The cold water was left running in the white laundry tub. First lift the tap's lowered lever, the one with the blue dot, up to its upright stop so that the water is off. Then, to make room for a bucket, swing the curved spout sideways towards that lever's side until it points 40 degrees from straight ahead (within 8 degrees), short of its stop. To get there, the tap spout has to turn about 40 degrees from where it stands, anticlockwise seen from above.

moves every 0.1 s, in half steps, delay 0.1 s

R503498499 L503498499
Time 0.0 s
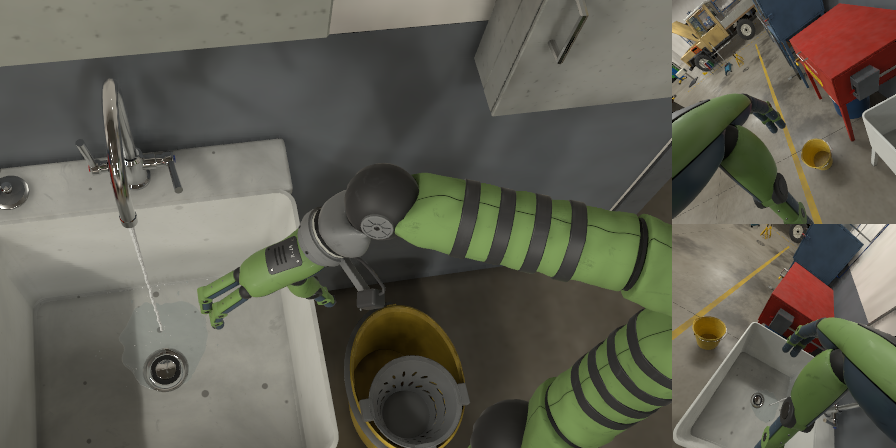C563 R502739339500600500402500481118t515472641i523610644m506610644e619688325 L467728239500600500598500519118t515527641i523390644m506390644e574687194

R500510511499508502500
R498528533496520505500
R493548557493534508500
R491558574492542510500
R491566578491546512500
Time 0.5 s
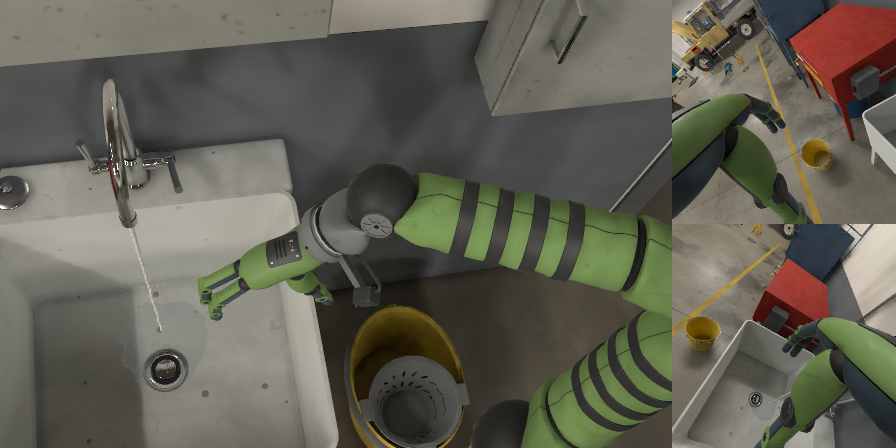C563 R501744344497600497400497493118t515472641i523610644m506610644e618688324 L467728239500600500598500519118t515527641i523390644m506390644e574687194

R492568583491546513500
R492570583490546515500
R491570584492544516500
R491572584492544516500
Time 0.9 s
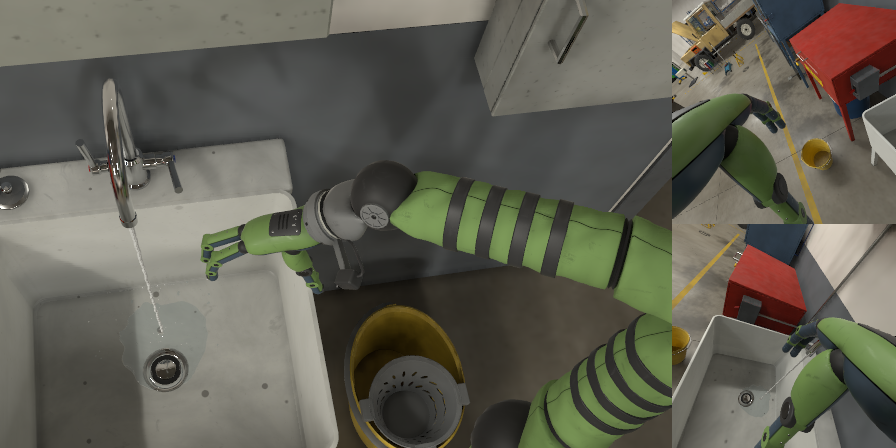C563 R498755357489599493402491519118t515472641i523610644m506610644e616687323 L467728239500600500598500519118t515527641i523390644m506390644e574687194

R491572584491544518500
R490574586490544520500
R491576589489544522500
R491576589491542522500
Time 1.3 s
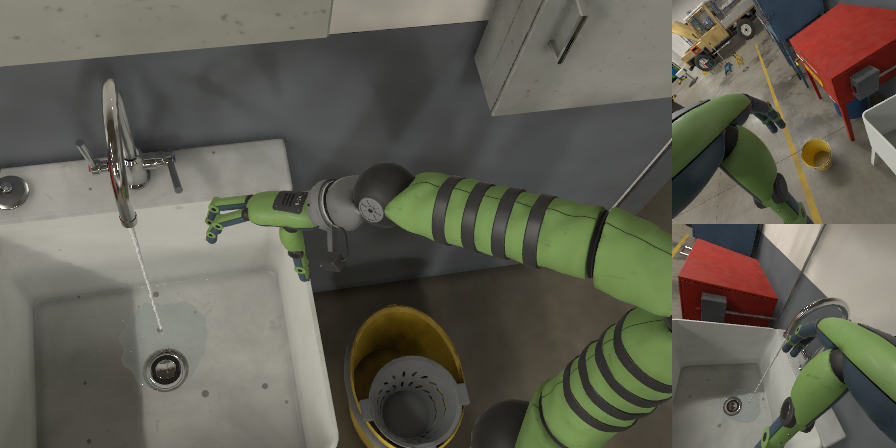C563 R496767371478597492411483542118t515472641i523610644m506610644e611686327 L467728239500600500598500519118t515527641i523390644m506390644e574687194

R492576587491540522500
R492570583491536522500
R493564574492532521500
R494560566492528521500
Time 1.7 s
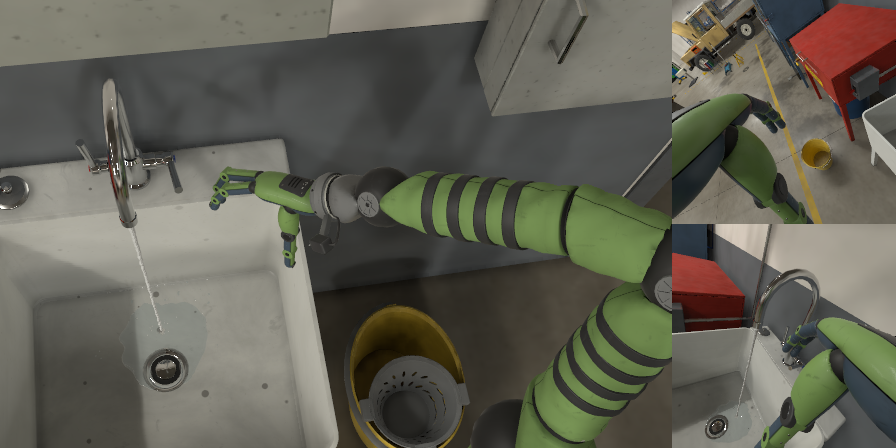C563 R493779385464593492425476562118t515472641i523610644m506610644e608689339 L467728239500600500598500519118t515527641i523390644m506390644e574687194

R495558562493528519500e490532582
R494560564492528521500e481532578
R493562568491528522500e466528571
R493562568491526524500e458526565
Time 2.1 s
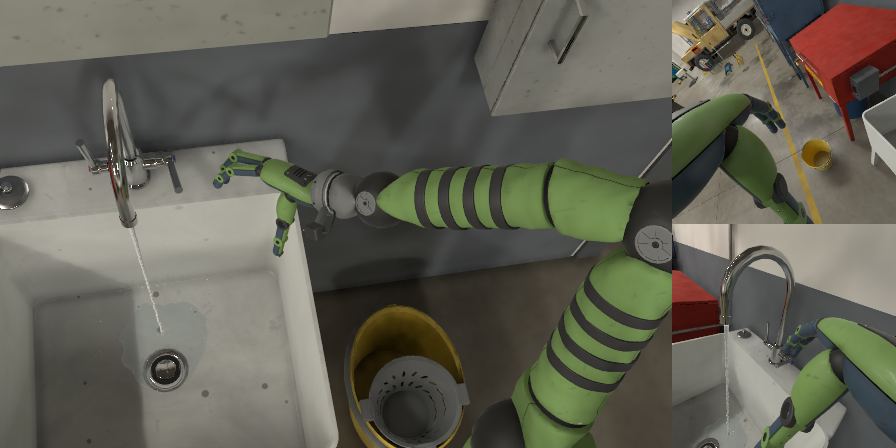C563 R492788396453588495439472574118t515472641i523610644m506610644e606694353 L467728239500600500598500519118t515527641i523390644m506390644e574687194

R494560566491524524500e445524558
R495550556495520519500e447518544
R497530535498514512500e462510526
Re479504509
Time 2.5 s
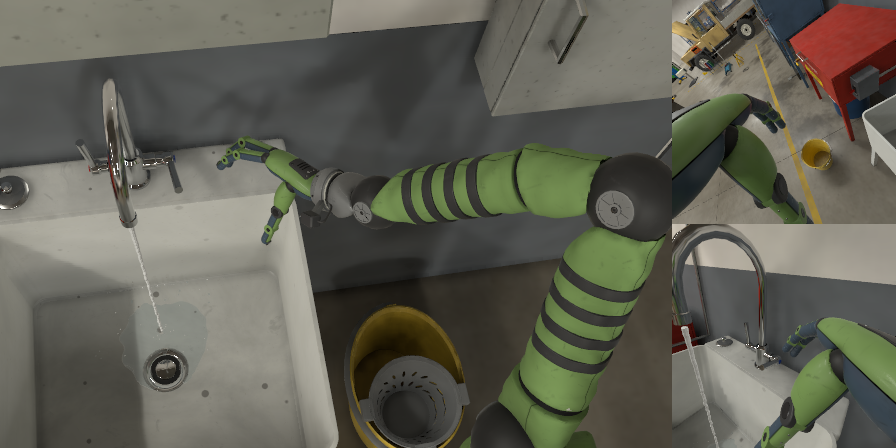C563 R490798407442581497452469582118t515472641i523610644m506610644e599697361 L467728239500600500598500519118t515527641i523390644m506390644e574687194

R503502503
hold
R504498500500500500500
hold
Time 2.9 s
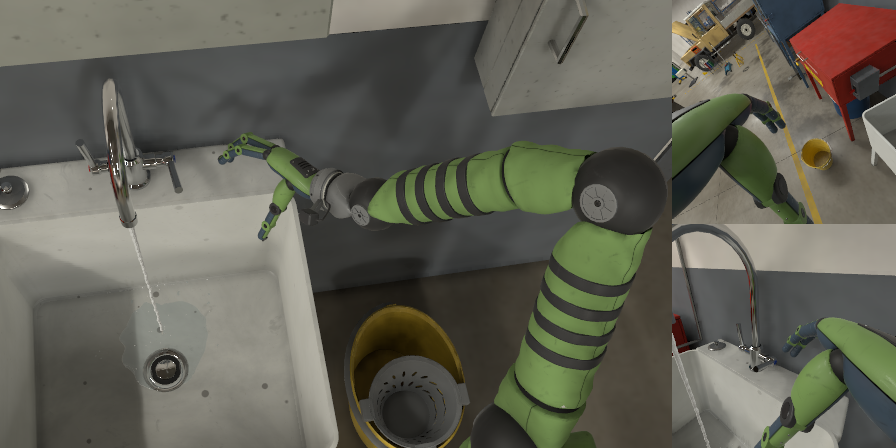C563 R489799408441581498454468583118t515472641i523610644m506610644e598697361 L467728239500600500598500519118t515527641i523390644m506390644e574687194

hold
R493514495498504506500e474502507
R487532491496508511500e466514528
R477548487494510515500e471534553
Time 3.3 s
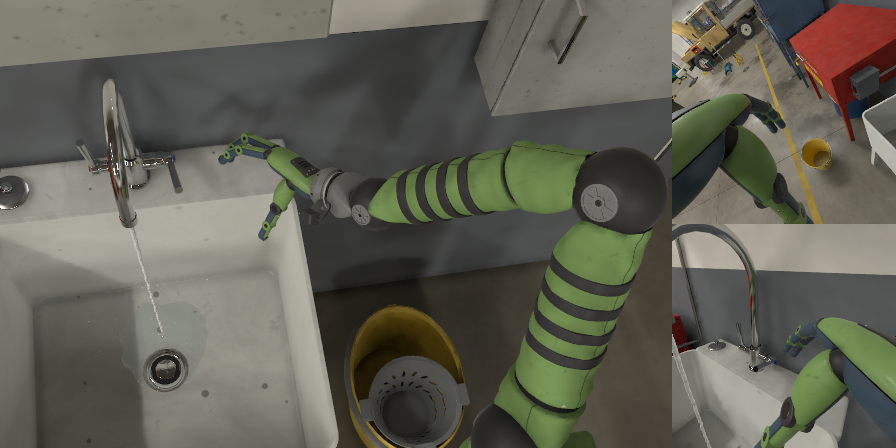C563 R489800408440580498455468584118t515472641i523610644m506610644e596698362 L467728239500600500598500519118t515527641i523390644m506390644e574687194

R475552486494512517500e493558579
R469562486492514521500e505594609
R460578482491518524500e499624630
R448592480489522528500
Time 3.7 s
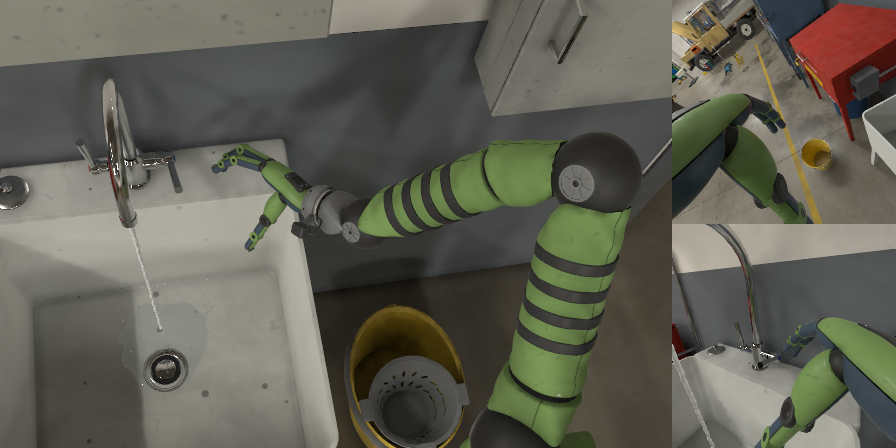C563 R484808407432573500465467588118t515472641i523610644m506610644e595710378 L467728239500600500598500519118t515527641i523390644m506390644e574687194

R434598481488524530500
R427596483489522528500
R423584488491518522500e449676594
R428566492494512515500
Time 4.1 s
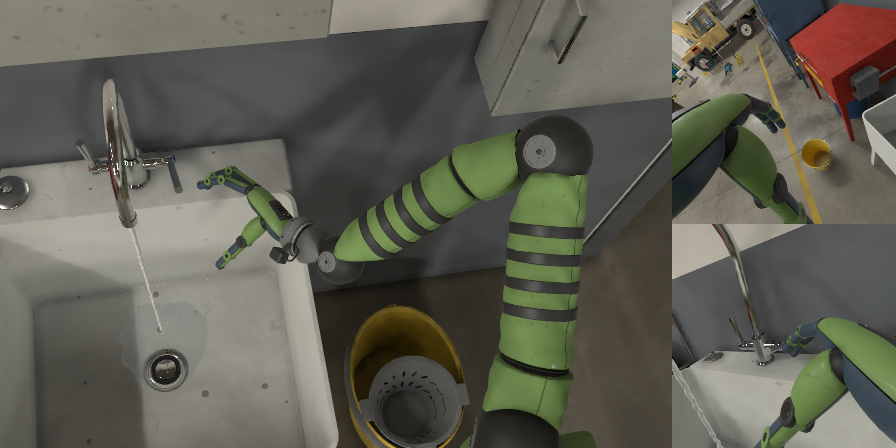C563 R473823405421561505481469593118t515472641i523610644m506610644e589739398 L467728239500600500598500519118t515527641i523390644m506390644e574687194

R437542497
R451518500
R465488502
R481462505
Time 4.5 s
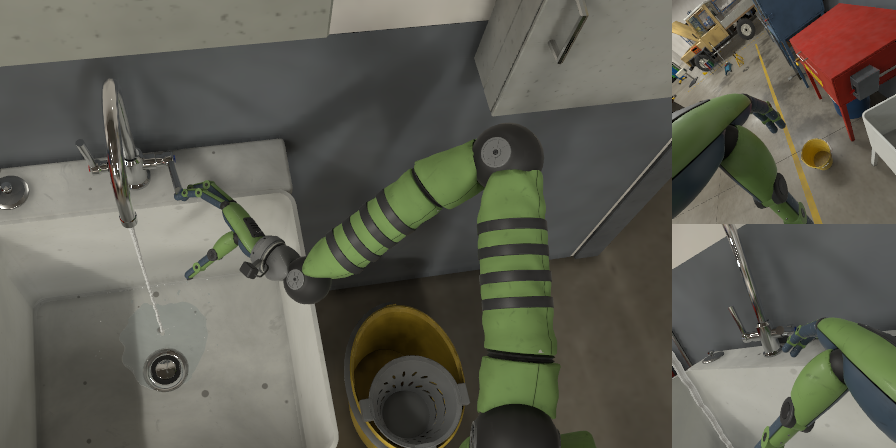C563 R462830404419558507486470594118t515472641i523610644m506610644e582750402 L467728239500600500598500519118t515527641i523390644m506390644e574687194

R487442512
R489432522
R485428533
R483432545i504504499
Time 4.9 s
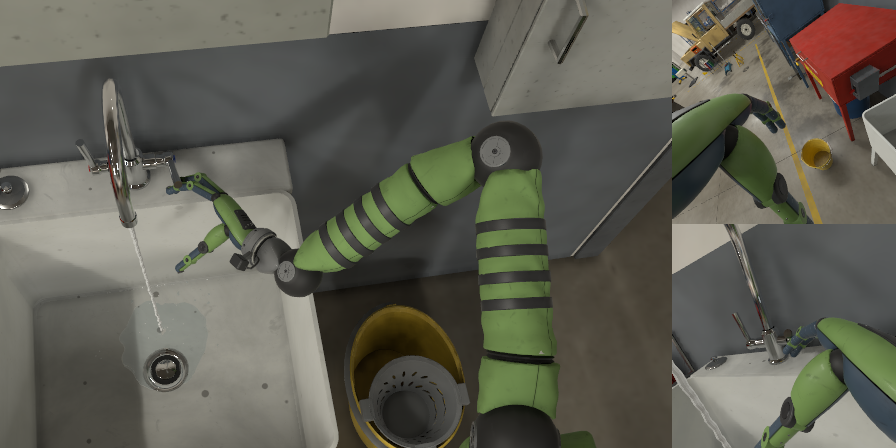C563 R460823407419558507487470595118t515472641i520607645m506610644e583743400 L467728239500600500598500519118t515527641i523390644m506390644e574687194

R482442553i505505499
R485454556
R486470553i502505499
R489482545i501504499m503505500
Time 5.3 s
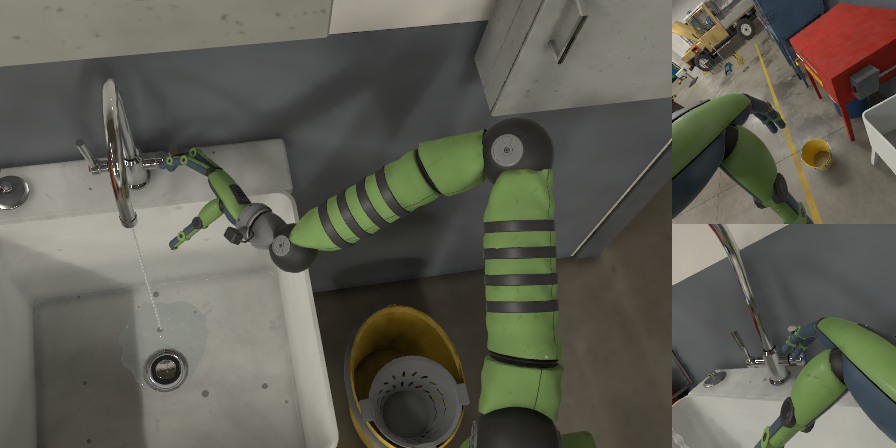C563 R458815415419558507487471595118t515472641i525610644m503606644e584738398 L467728239500600500598500519118t515527641i523390644m506390644e574687194

R492488531i500502499m504508499
Ri499498500m504511499
Ri498498500m505515498
Rm506518498
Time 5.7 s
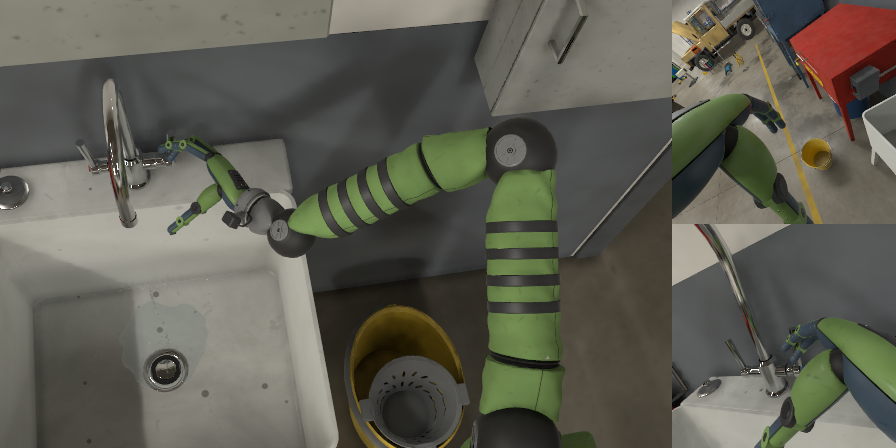C563 R457814418419558508488470595118t515472641i525610644m503600645e584739398 L467728239500600500598500519118t515527641i523390644m506390644e574687194

R495494509i498501500m506520498
Rm507522497
R501482485503492499500m507524497
R511468455506486496500m508526496e509452476
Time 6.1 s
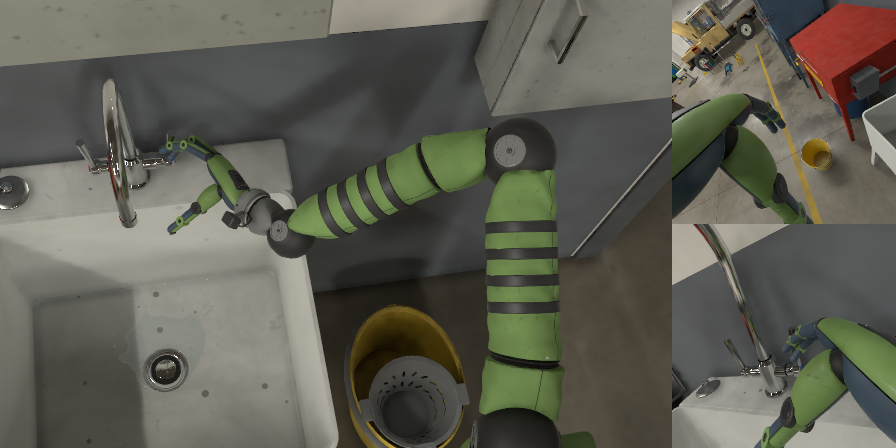C563 R457814418419558508489470595117t515472641i523610644m505600645e584738398 L467728239500600500598500519118t515527641i523390644m506390644e574687194

R524448426510476491500m507527495
R537438409513464484500
R546432402514458480500m498497500
R548426403516454476500m495486503
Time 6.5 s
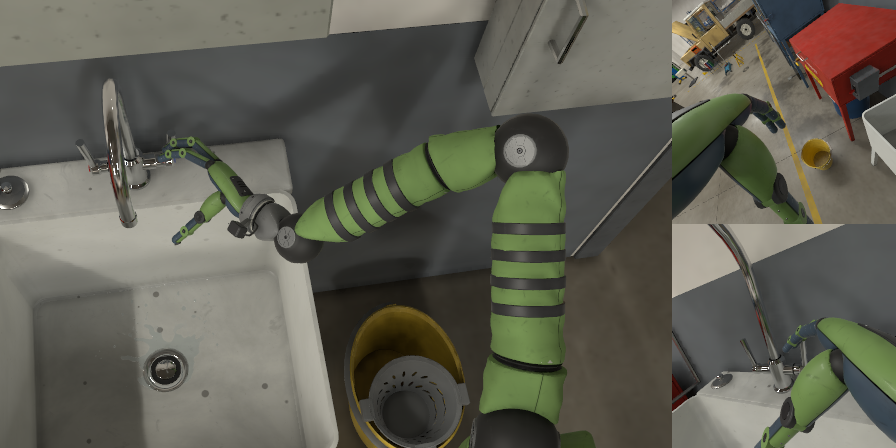C563 R461807408421562501476467591118t515472641i523611644m512627640e588724389 L467728239500600500598500519118t515527641i523390644m506390644e574687194

R543424405514454475500m495485503
R537422409514456475500m497491502e546400402
R531420413514456475500e553422413
R525416418515456478500
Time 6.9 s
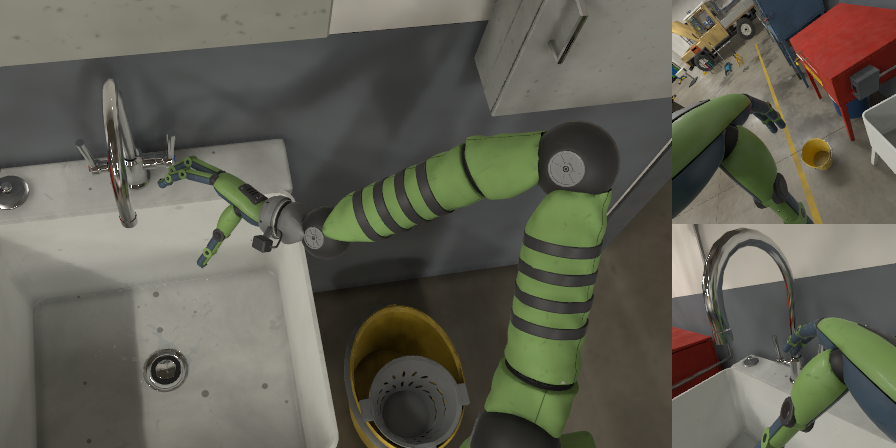C563 R468796392431572489450465579118t515472641i523611644m506611643e595706373 L467728239501600500598500519118t515527641i523390644m506390644e574687194

R518412421515456478500
R510408424515456478500
R498406428513456477500
R485406434513456477500
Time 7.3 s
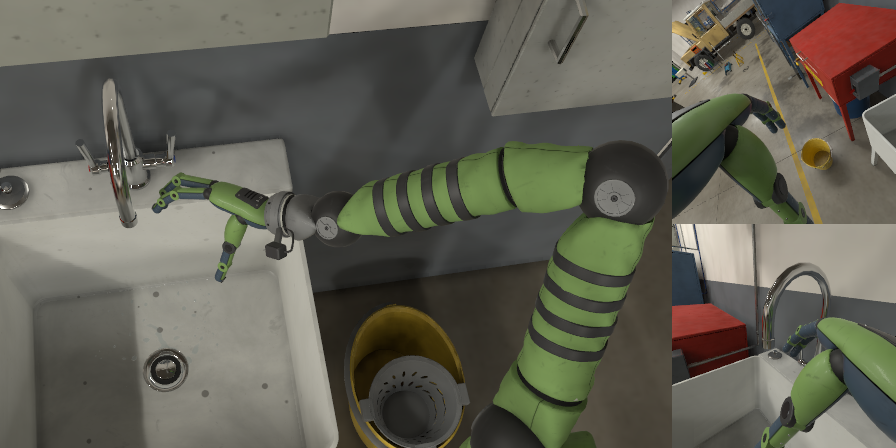C563 R471783379445581480429467562118t515472641i523611644m506611644e602698361 L467728239500600500598500519118t515527641i523390644m506390644e574687194

R467410442513456477500
R449416455513458477500
R435434473512462481500
R427450489510470485500
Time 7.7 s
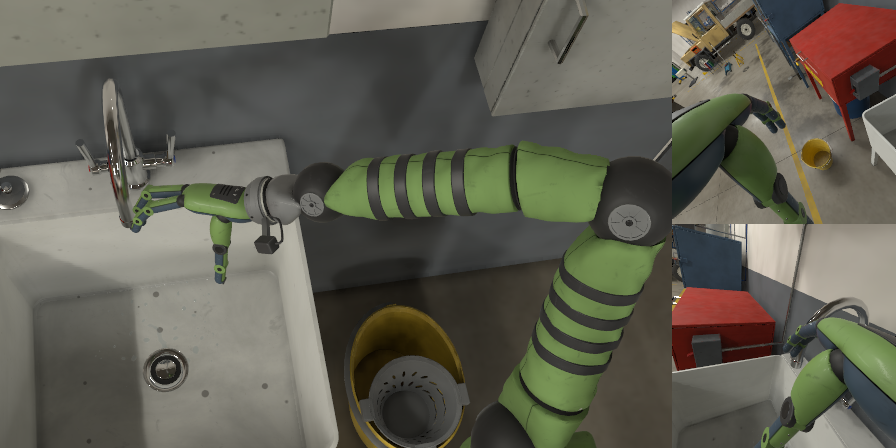C563 R466769370462589476412474540118t515472641i523611644m506611644e596694356 L467728239500600500598500519118t515527641i523390644m506390644e574687194

R431468508505480491500
R441476524
R452480535
R462482543502498501500
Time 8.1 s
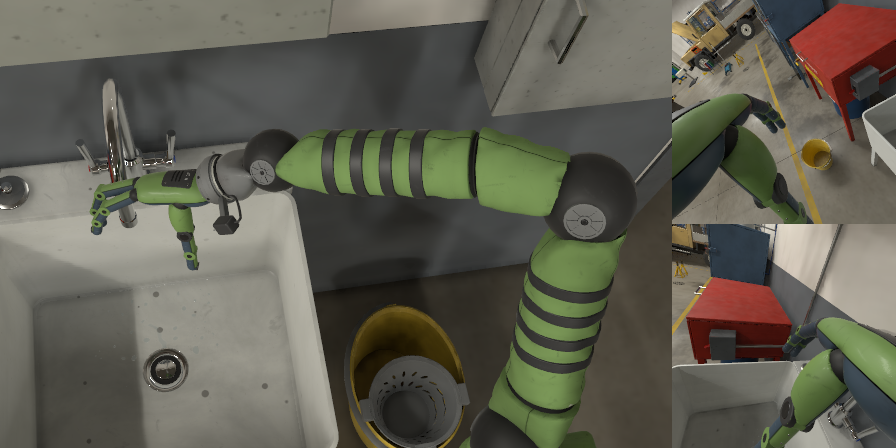C563 R455765372471592474407478529118t515472641i523611644m506611644e584694357 L467728239500600500598500519118t515527641i523390644m506390644e574687194

R478484552502500501500
R497484559
R524488554
R548492542
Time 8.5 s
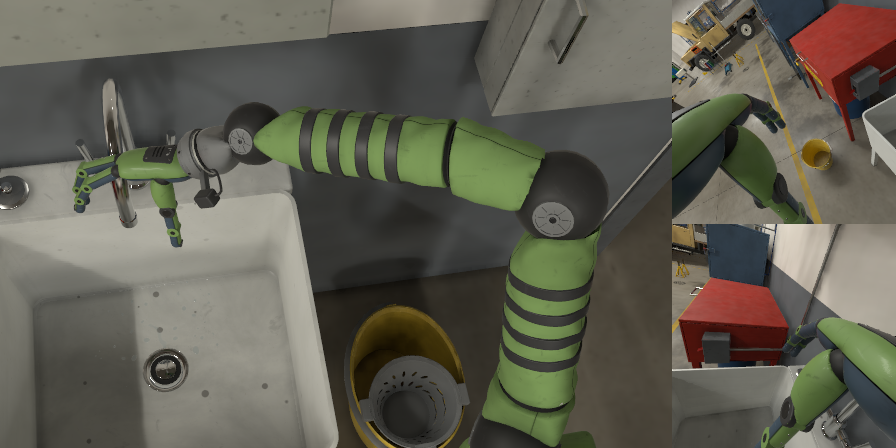C563 R451762380471592475407478529118t515472641i523611644m506611644e580696359 L467728239500600500598500519118t515527641i523390644m506390644e574687194

R567496526
R580496516
R590494517
R596496524
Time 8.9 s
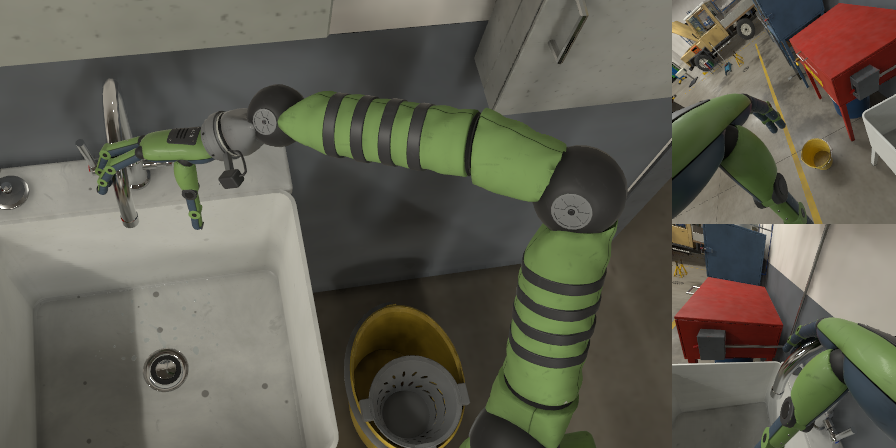C563 R461762385470592475407478529118t515472641i523611644m506611644e591696361 L467728239500600500598500519118t515527641i523390644m506390644e574687194

R598496536
R593496542
R580496544
R566498540
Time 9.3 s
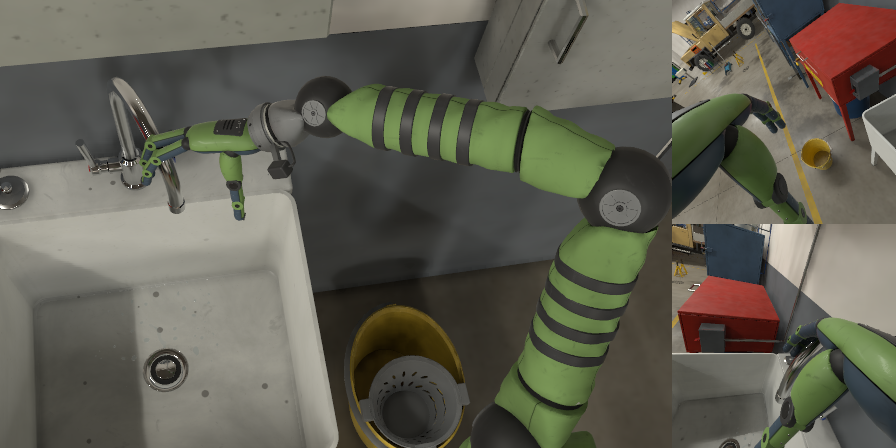C563 R476762391470592475407477529118t515472641i523611644m506611644e604700363 L467728239500600500598500519118t515527641i523390644m506390644e574687194

R543498527m500499500e534518513
hold
hold
hold
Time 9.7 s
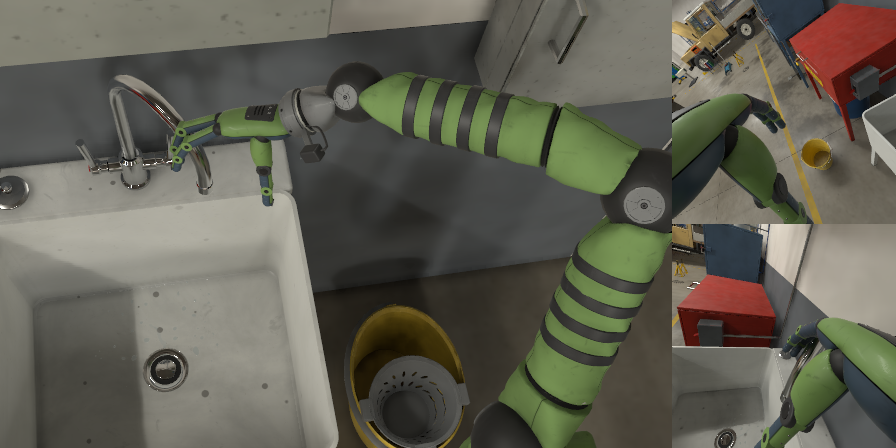C563 R483762395470592475407478529118t515472641i523611644m506611644e609702364 L467728239500600500598500519118t515527641i523390644m506390644e574687194

hold
Rm499499500
hold
R503496497
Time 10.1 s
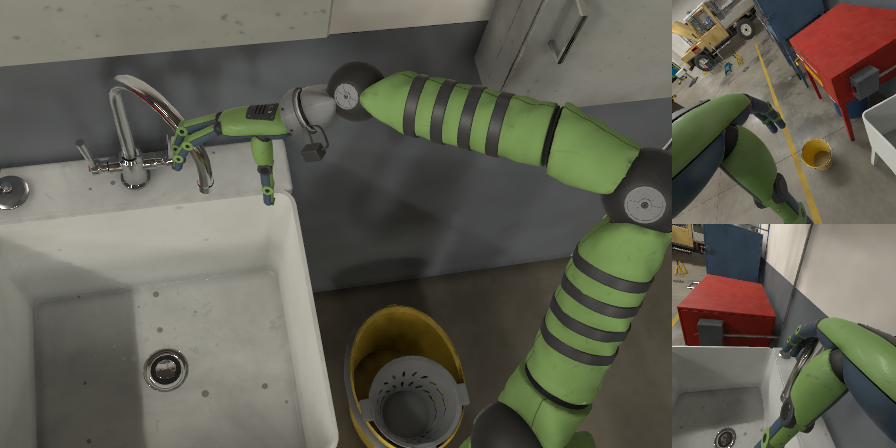C563 R483762395470592475407478529118t515472641i523611644m506610643e609702364 L467728239500600500598500519118t515527641i523390644m506390644e574687194

R505494498
Rm499500501
hold
hold
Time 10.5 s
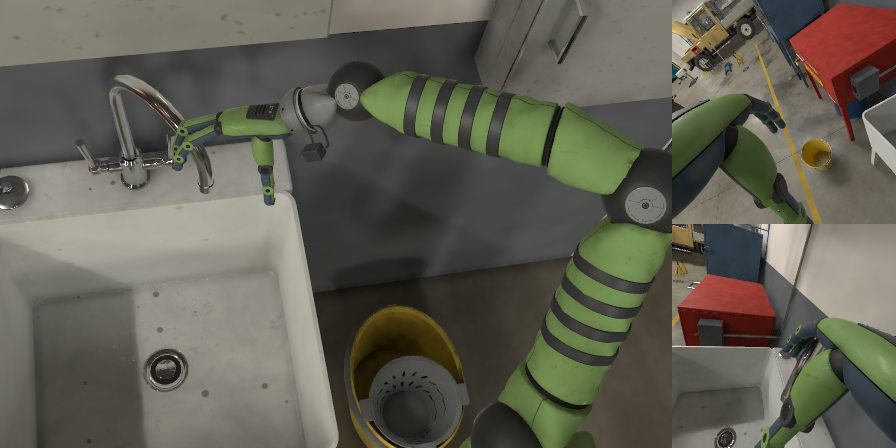C563 R483761395470592475407478529118t515472641i523611644m506610644e609702364 L467728239500600500598500519118t515527641i523390644m506390644e574687194

hold
R513472484
R524444471m501500500
R545418455
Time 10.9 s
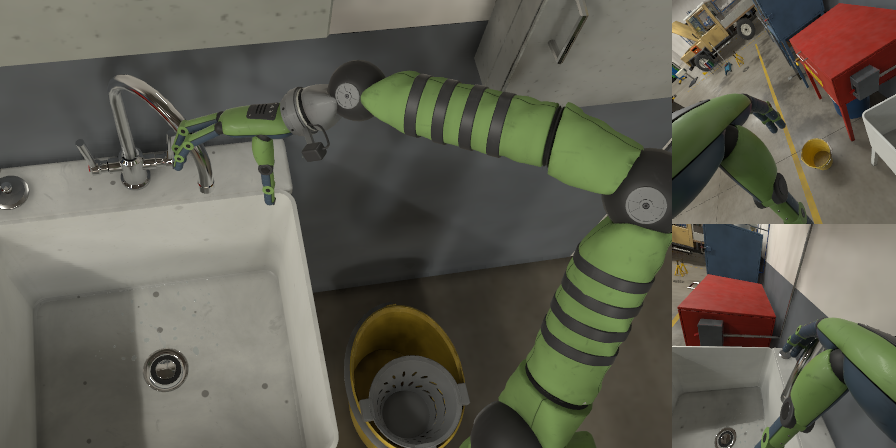C563 R484760394470592475407478529118t515472641i523611644m505610644e611701362 L467728239500600500598500519118t515527641i523390644m506390644e574687194

R560410450m501500499
R573414445
R580420443
R578432442
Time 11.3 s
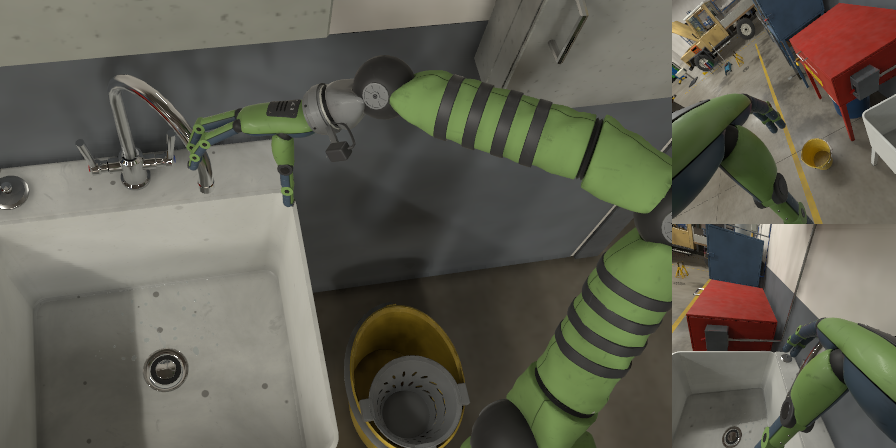C563 R493746387470592475407477529118t515472641i523611644m506610643e622700354 L467728239500600500598500519118t515527641i523390644m506390644e574688194

R572444446
R549464461
R528480478
hold
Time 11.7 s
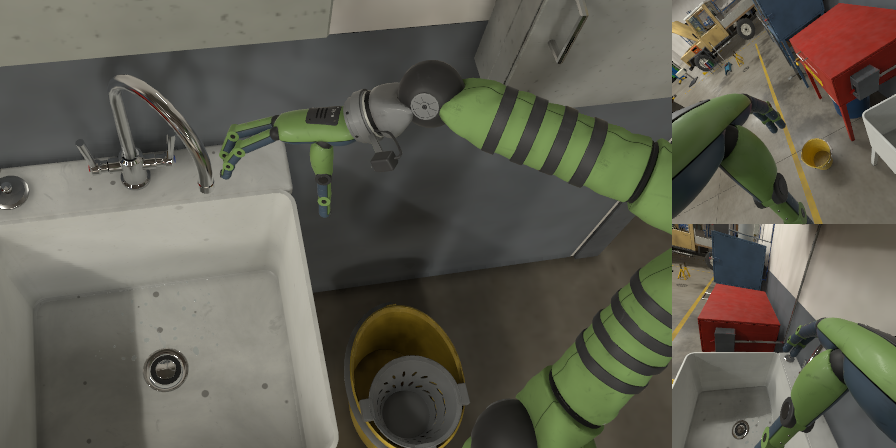C563 R503738379470592475407477529118t515472641i523611644m506610643e631701348 L467728239500600500598500519118t515527641i523390644m506390644e574688194

hold
hold
hold
hold
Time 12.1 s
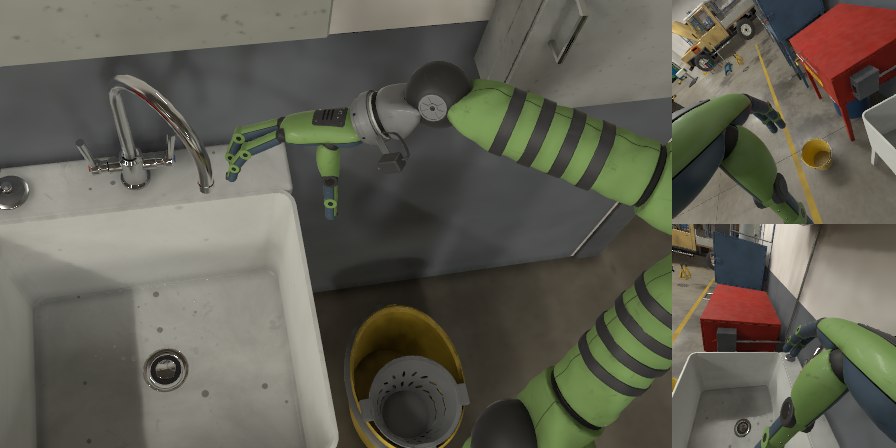C563 R504738378470592475407478529118t515472641i523611644m506610643e631701348 L467728239500600500598500519118t515527641i523390644m506390644e574688194

hold
hold
hold
hold
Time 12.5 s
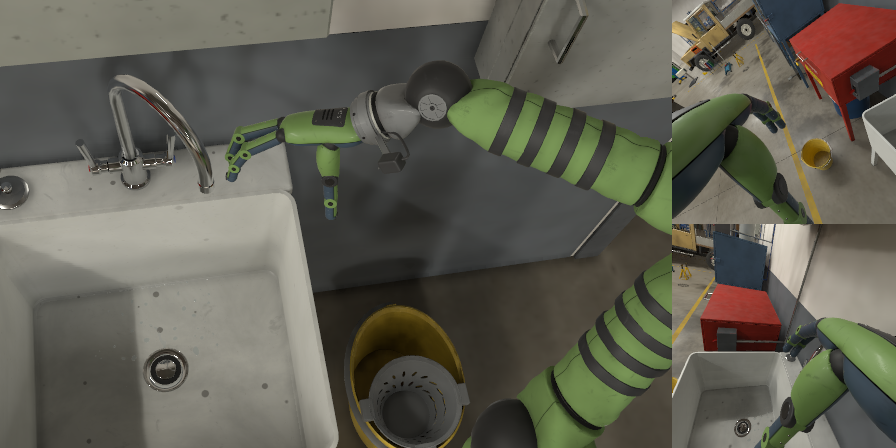C563 R504738378470592475407478529118t515472641i523611644m506610643e631701348 L467728239500600500598500519118t515527641i523390644m506390644e574688194

hold
hold
hold
R503498497
